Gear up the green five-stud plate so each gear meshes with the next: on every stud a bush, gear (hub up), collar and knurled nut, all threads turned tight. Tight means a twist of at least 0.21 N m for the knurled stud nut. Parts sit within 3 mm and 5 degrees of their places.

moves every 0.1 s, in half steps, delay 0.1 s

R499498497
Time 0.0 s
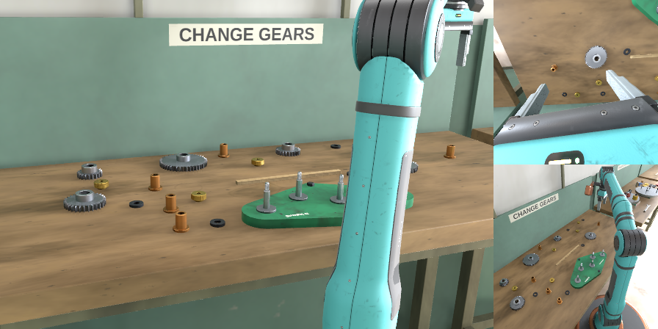C516 R619540576500600500414500449110

B497497500
B488491500
B477482500
B466473500
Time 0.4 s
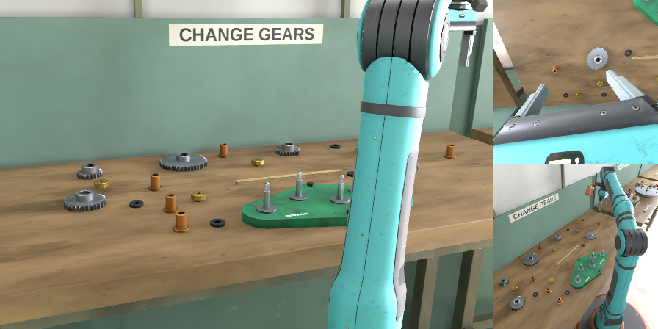C516 R622540575500600500414500449110

B459467499
B455464499
B454464499
B456466500
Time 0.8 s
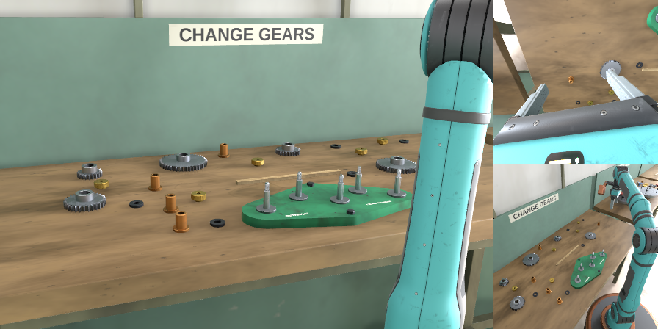C516 R645540566500600500414500449110

R497496497 B462470500
B471476499
B481485499
B492494500
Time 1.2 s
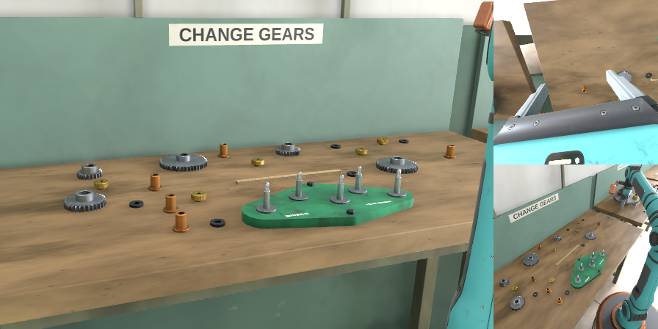C516 R663540559500600500414500449110

hold
hold
hold
hold
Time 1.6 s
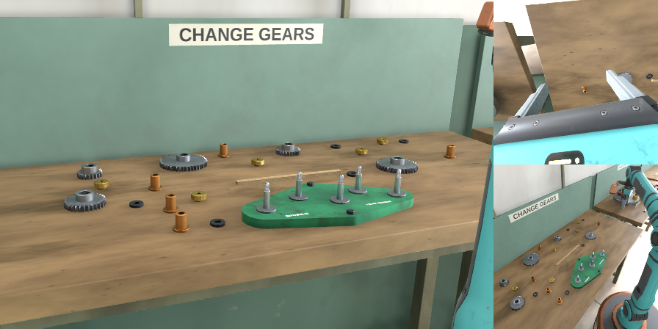C516 R663540559500600500414500449110

hold
hold
R498486499500500500460
R493478506500500500460
R480496529500500500460
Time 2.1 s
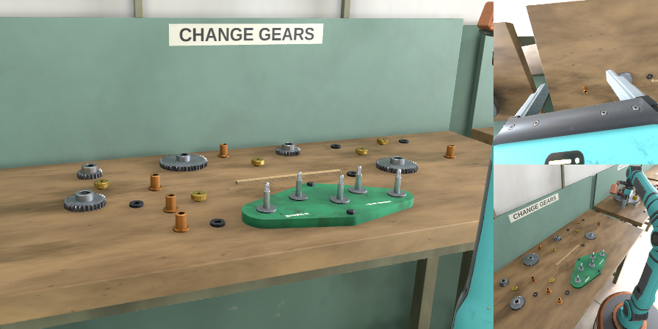C516 R663539559500600500414500449100

R464528553502500501460
R453568572500500500470
R444594581
R441610584
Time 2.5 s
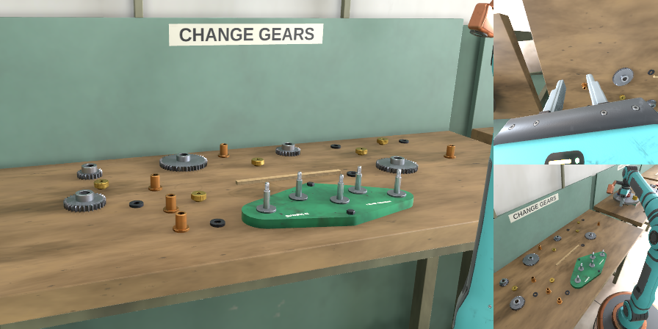C516 R659542566500600500414500449040

R440616586
R440616586
R440618586
R442616582
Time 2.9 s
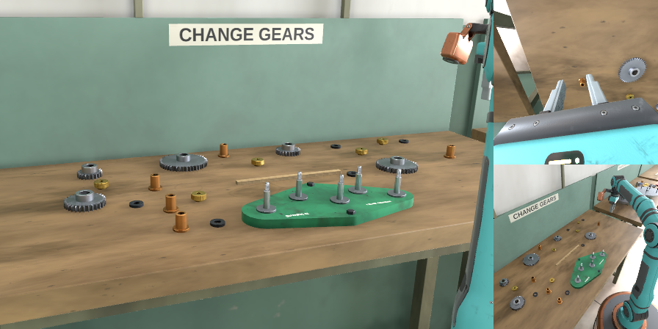C516 R649563581500600499414500449040

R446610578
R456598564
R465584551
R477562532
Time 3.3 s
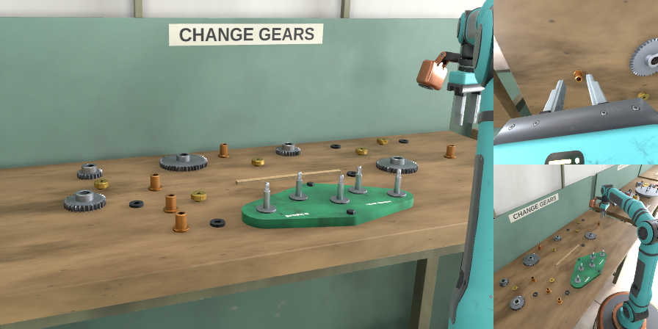C516 R641581594500600499414500449040

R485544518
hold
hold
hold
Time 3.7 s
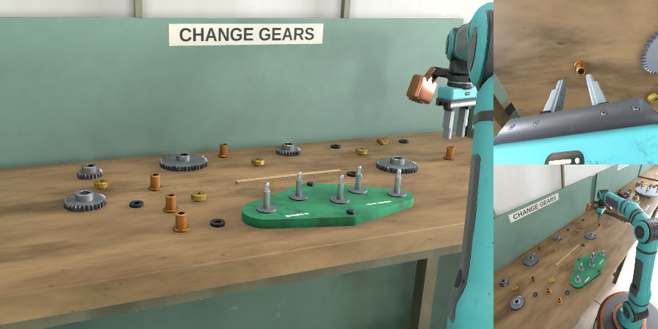C516 R638588597500600499414500449040

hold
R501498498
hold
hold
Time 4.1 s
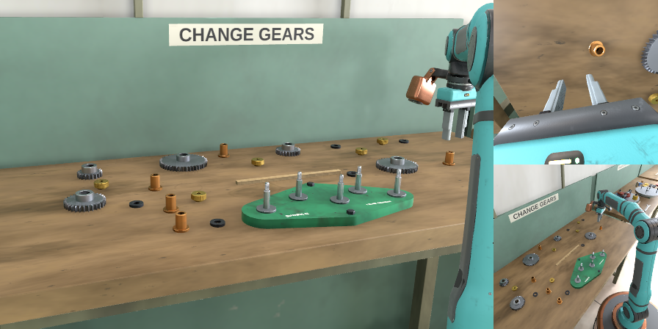C516 R638588597500600500414500449040

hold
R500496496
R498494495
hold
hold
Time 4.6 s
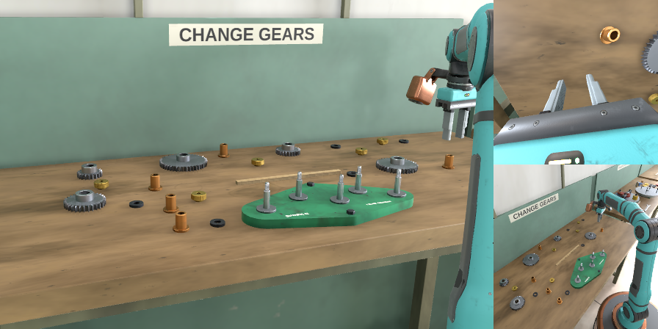C516 R638588597500600500414500449040

hold
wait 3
R500486496
R497474490
R487464467
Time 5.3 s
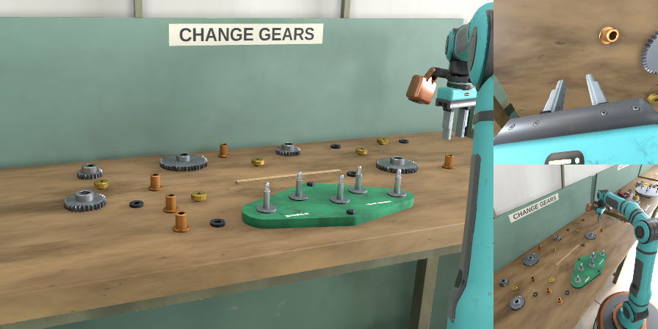C516 R638587597500600499414500449040

R476464441
R465480413
R458498398
R461516403
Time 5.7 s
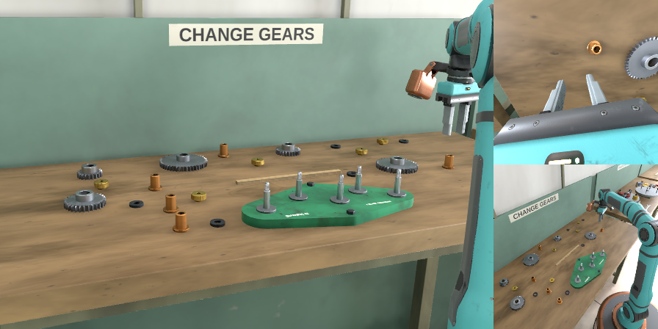C516 R635583588500600500414500449040

R467524419
R477526444
R485522466
R491516484
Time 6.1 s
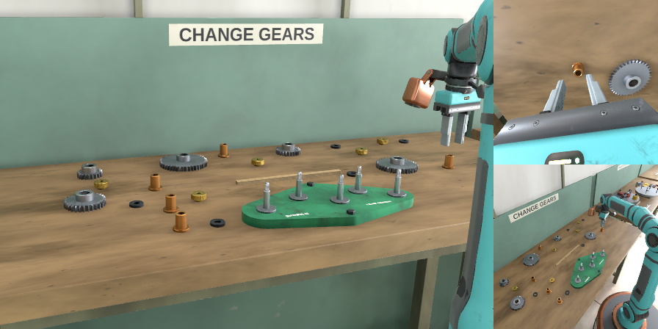C516 R630587576500600500414500449040

hold
R498500495
hold
hold
hold
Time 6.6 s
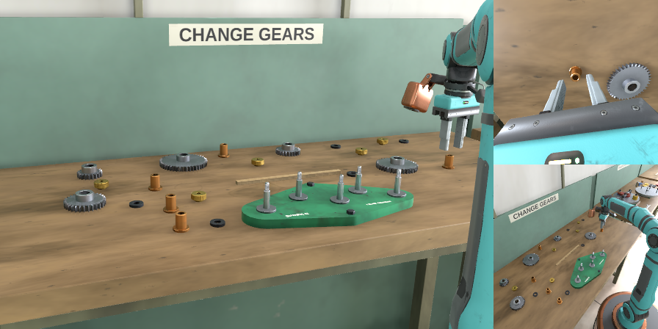C516 R629589574500600500414500449040

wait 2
R501508498
R500518496
R500534496
R499542497
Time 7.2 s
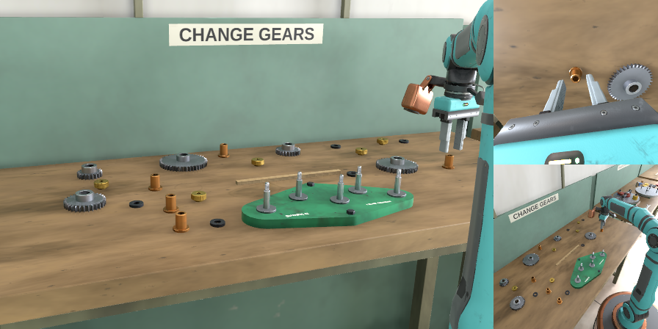C516 R629591574500600499414500449040

R499540497
R499530497
R499516497
hold
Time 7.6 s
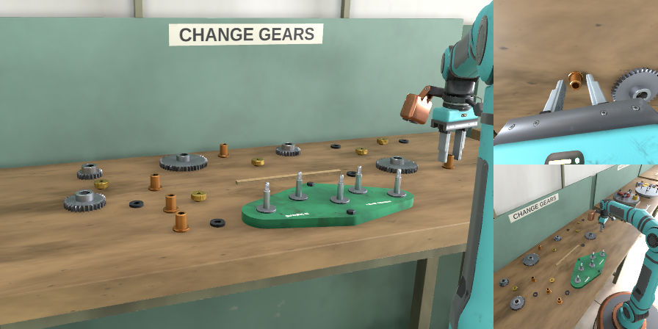C516 R629597574500600499414500449040

hold
R501498498502500501460
hold
hold
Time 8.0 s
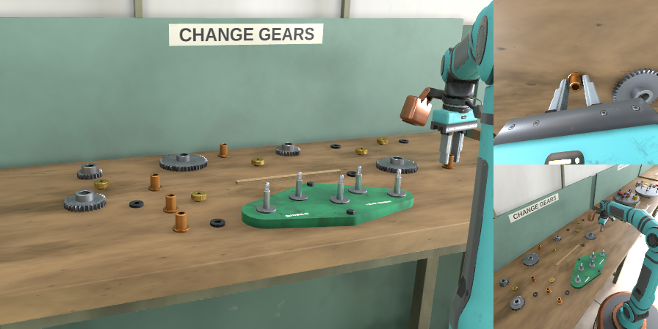C516 R629598574500600500414500449019

R499498497
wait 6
R499484497
R495468496
R486440482
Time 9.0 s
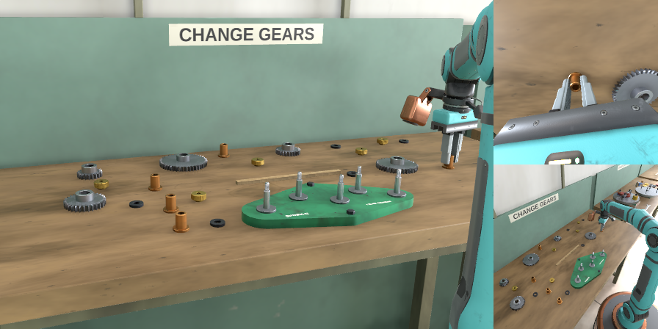C516 R629597574500600500414500449019

R470422460
R446422429
R425436402
R409454383
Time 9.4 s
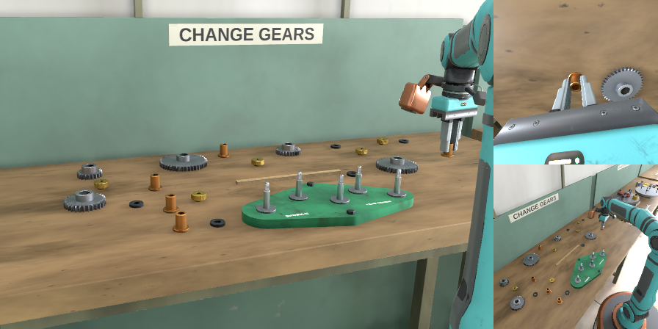C516 R625588570500600500414500449019

R401466373
R398470370
R398474370
R397474367
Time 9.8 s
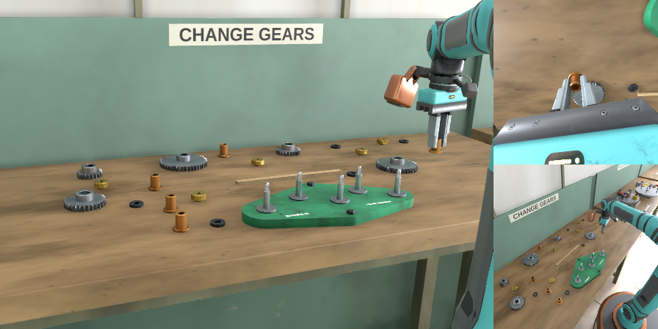C516 R609581548500600501414500449019

R399474368
R400476371
R404478377
R416486392
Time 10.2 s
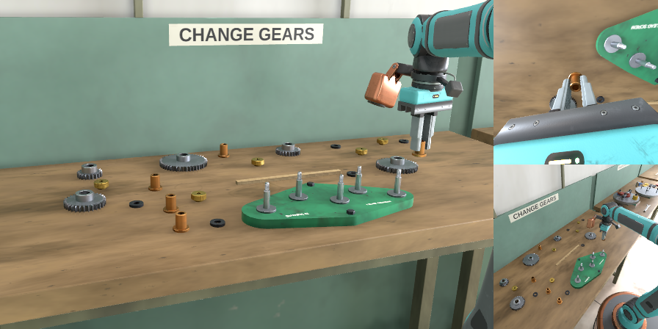C516 R593577528500600501414501449019

R430492410
R452504436
R470512460
hold
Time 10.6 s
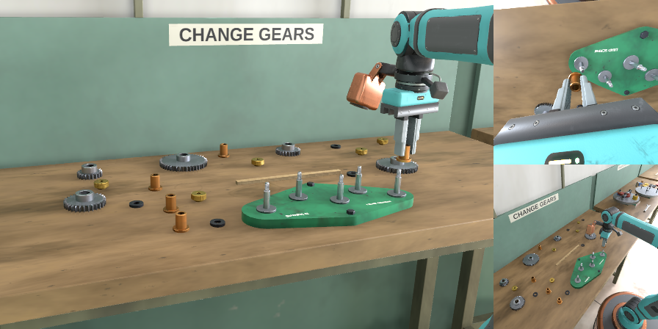C516 R583576515500600501414500449019

R495506491
R499502497500500500500
R501500498
R501498498
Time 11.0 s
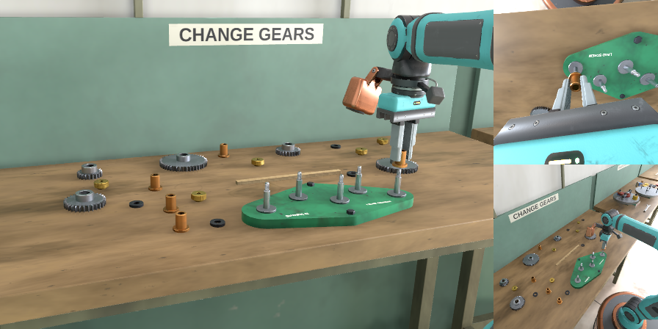C516 R581578513500600500414500449019

hold
hold
hold
hold
R503498499
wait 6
R501506498
R501518498
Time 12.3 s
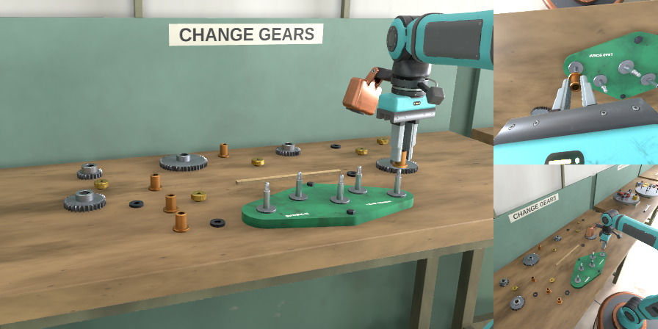C516 R581578513500600500414500449019

R501528498
R501534498
R501538496
R501540498
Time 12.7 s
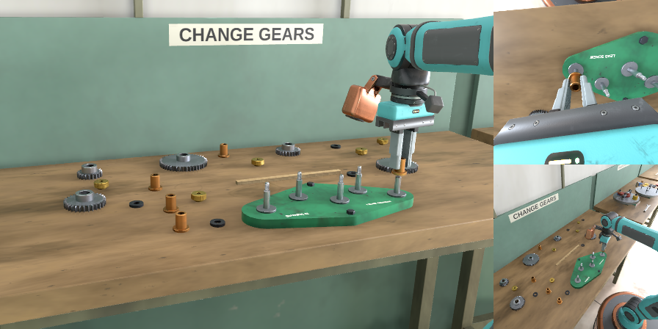C516 R581583513500600500414500449019

R501540498
R501540498
R501536498
R501530498
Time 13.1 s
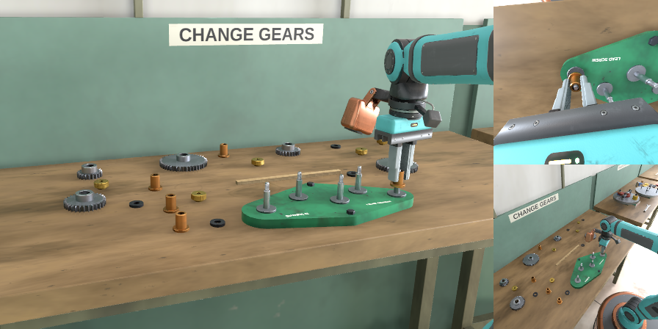C516 R581589513500600500414500449019

R501518498
hold
hold
hold
R501500498500500500510
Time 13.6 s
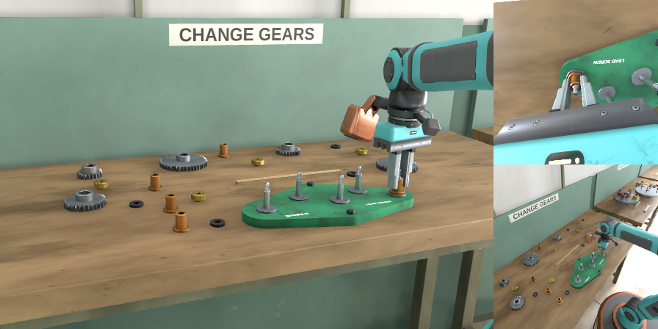C516 R581592513500600500414500449019

R501498498500500500521
hold
hold
hold
hold
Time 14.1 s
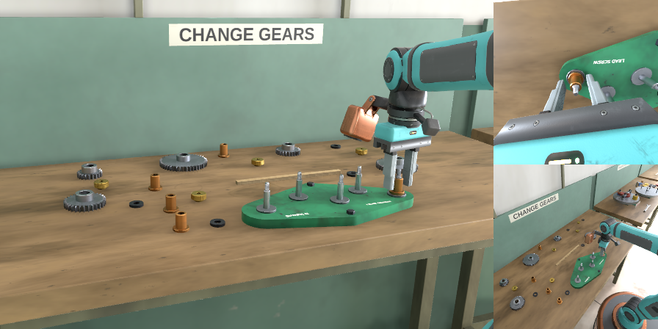C516 R581592513500600500414500449040

R501482498
R501464498500498500500
R500430500500484500500
R491406507500470500500
R459410533500456500500
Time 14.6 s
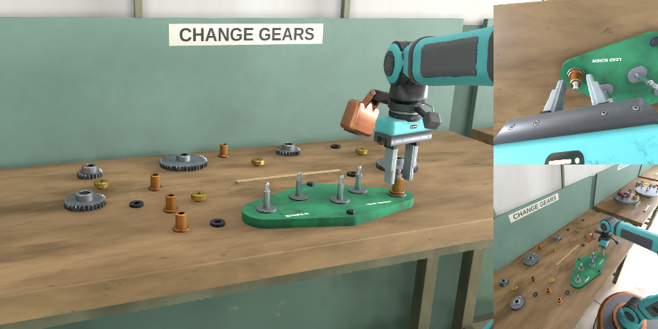C516 R581586513500600500416500446040

R421434564500446500500
R392468589500442500500
R377494600500438500500
R371508604500438500500
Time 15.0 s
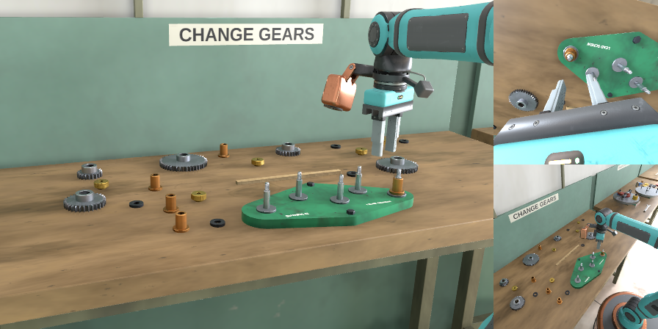C516 R569576523500600500435501424040

R369516605499438502500
R368518607499438502500
R368518607499438502500
R368518607499438502500
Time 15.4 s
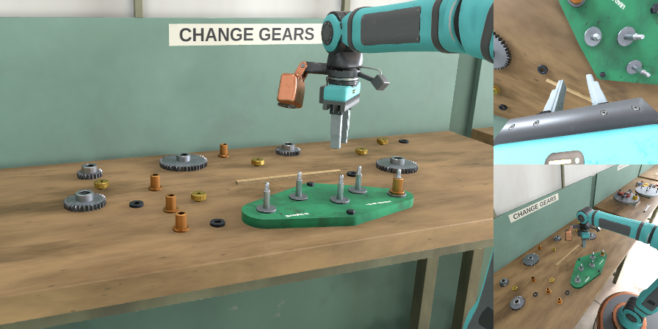C516 R551578538501600500460500408040

R369518605501440503500
R369518605502440501500
R369518605502440501500
R368518607502438501500
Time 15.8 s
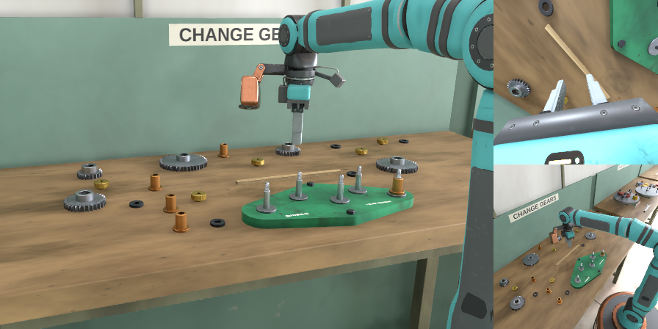C516 R528581557500600500497500400040

R370518606499438502500
R374518603499440502500
R380518597499444502500
R396522584502456501500
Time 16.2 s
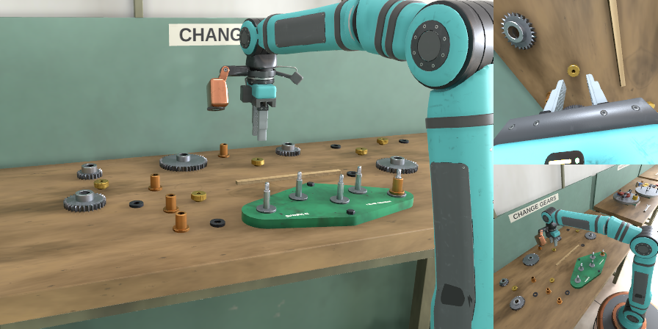C516 R509584571500600500526500404040

R415524568502470501500
R441524546502482501500
R465522529
R482514514
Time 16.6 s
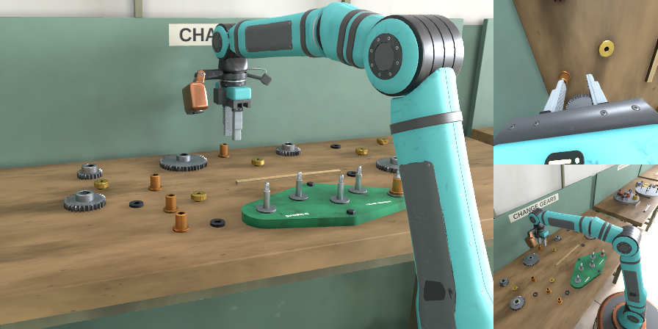C516 R494588584500600500545500411040

hold
hold
hold
hold
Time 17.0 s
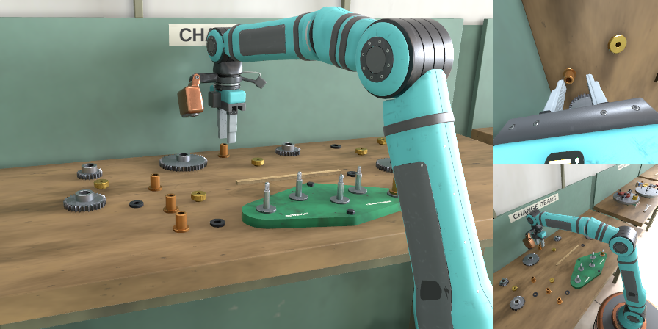C516 R492590585500600500547500412040

R499506504500500500505
R494514509
R493528512
R494538510
R496538505
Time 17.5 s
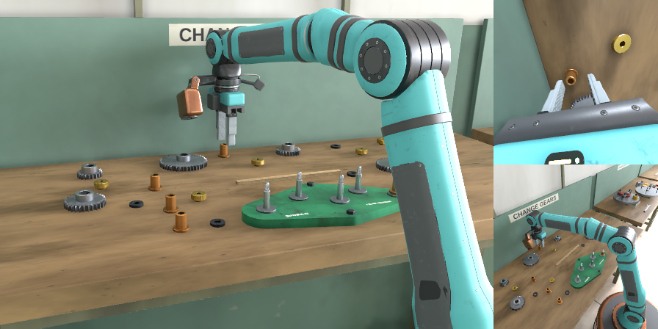C516 R491592587500600500547500412045

R500530500
R501518498
hold
hold
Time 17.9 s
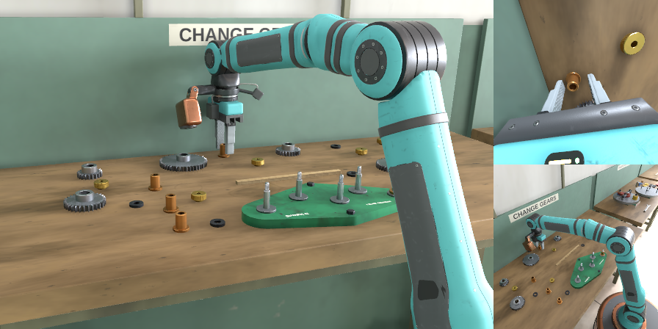C516 R491598587500600500547500412045

R501498498500500500460
R501498498500500500460
R501496498500500500465
hold
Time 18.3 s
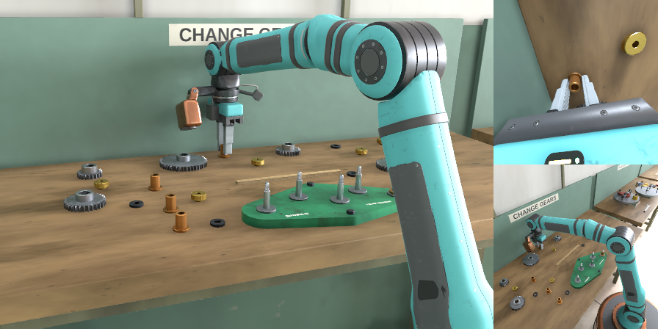C516 R491598587500600500547500412019

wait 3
R500484500
R503468497500504500500
R514444486500518500500
R529426470500534500500
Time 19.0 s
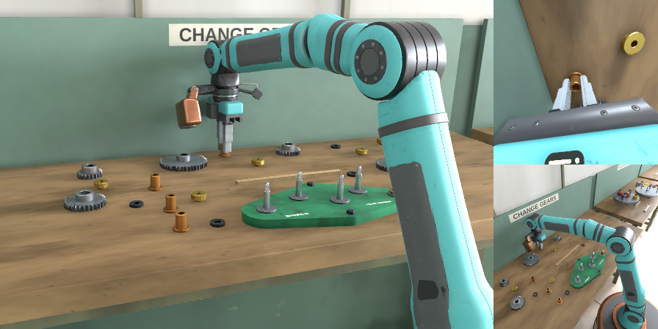C516 R491595587500600500546500411019

R558428441500550500500
R582440416500560500500
R603458396500564500500
R610470389500568500500
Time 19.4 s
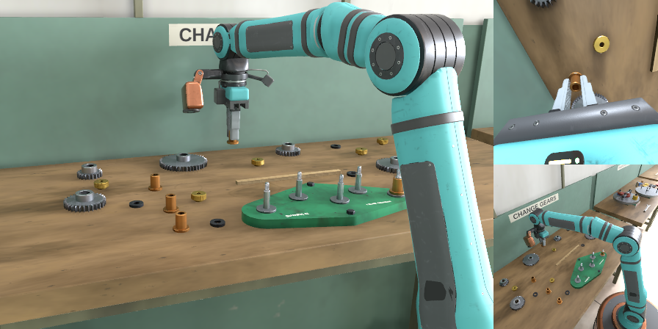C516 R500585578500600500521500402019

R614476386500568500500
R614480384500568500500
R614480384500568500500
R614480384500570500500
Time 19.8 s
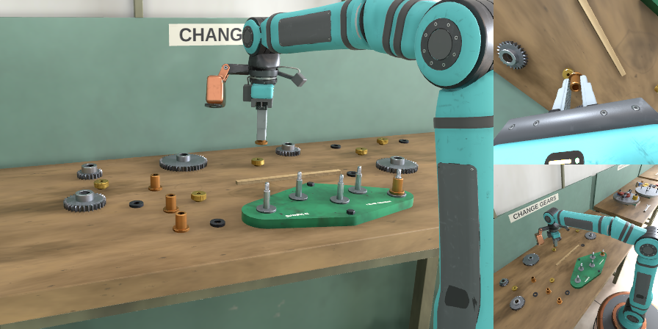C516 R518582561500600500483500401019

R614480384500570500500
R614480384500570500500
R614480384500568500500
R612482383499568497500
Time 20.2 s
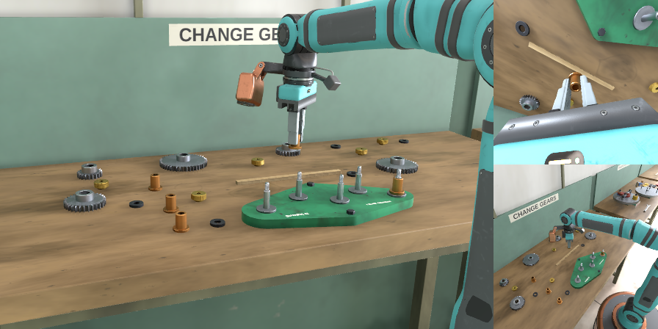C516 R534579545499600500451500413019

R608482388499566497500
R602484394499562497500
R590488408500548500500
R573496423500534500500
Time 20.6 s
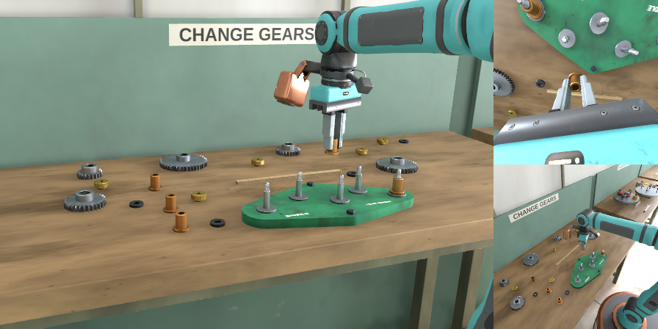C516 R551577527500600500423500436019

R551506447500520500500
R532512467
R515510482
R507506492
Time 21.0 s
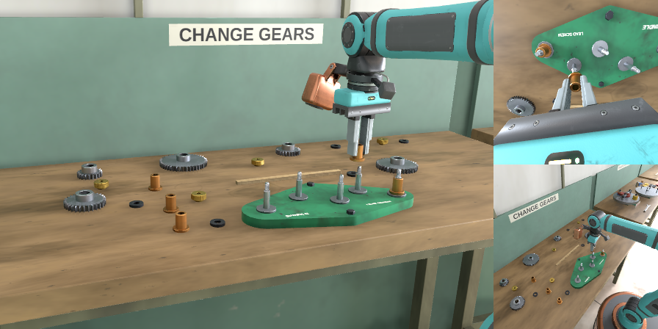C516 R561578517500600500414500449019

hold
hold
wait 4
R501506498
R501518498
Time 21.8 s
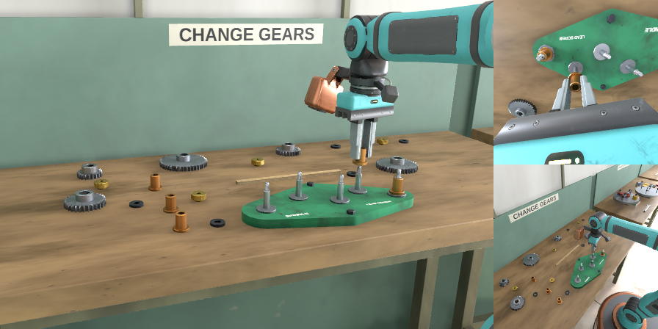C516 R562578517500600500414500449019

R501528498
R501536498
R501538498
R501540498
